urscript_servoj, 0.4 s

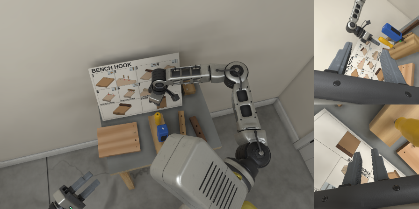R joints 102 42 -108 90 99 -80 23, 496 -220 160, 1 0 -100, -37 93 -1, 18. L joints 27 73 -25 103 164 -70 26, 385 217 323, 0 -100 0, -34 0 -94, 51. Torso joints 470. Base. Camera 104 177 1253, 32 -31 -90, -70 -71 0
servoj([1.7769, 0.7340, -1.8861, 1.5628, 1.7192, -1.3930, 0.4086]) # right
rq_move(212) # right
servoj([0.4708, 1.2820, -0.4407, 1.8061, 2.8625, -1.2201, 0.4602]) # left
rq_move(137) # left
set_torso([0.470])
set_base([0.000, 0.000, 0.0000])

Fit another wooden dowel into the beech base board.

servoj([1.7998, 0.9874, -1.9148, 1.6391, 1.6795, -1.4107, 0.0651]) # right
servoj([0.4694, 1.2812, -0.4413, 1.8053, 2.8618, -1.2204, 0.4584]) # left
set_base([0.000, 0.000, 0.0004])
